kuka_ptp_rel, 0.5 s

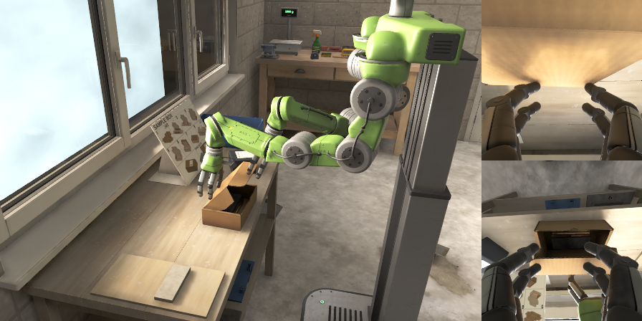R joints -34 -44 90 67 28 -120 -16, 437 -21 186, 35 -2 -94, 5 100 0, 70, tips 19 -43 147, 18 43 146, -18 44 147, -18 -43 147. L joints -17 10 57 34 35 -114 -39, 598 53 115, 13 0 -99, 5 100 0, 68, tips 18 43 147, 18 -41 146, -18 -43 146, -18 43 146. Torso joints 720. Base. Camera 190 1238 822, 22 -88 -43, -97 -24 0

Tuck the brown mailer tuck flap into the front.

R: PTP_REL {A1 -0.15, A2 0.10, A3 0.00, A4 -0.14, A5 -0.03, A6 -0.01, A7 0.14}
R: GRIP(70.5)
L: PTP_REL {A1 -0.07, A2 0.03, A3 0.07, A4 -0.05, A5 0.04, A6 -0.08, A7 0.11}
L: GRIP(71.5)
L: SET_thumb({thumb_x -0.1, thumb_y 0.1, thumb_z -1.0})
L: SET_index({index_x 0.0, index_y -1.7, index_z 0.6})
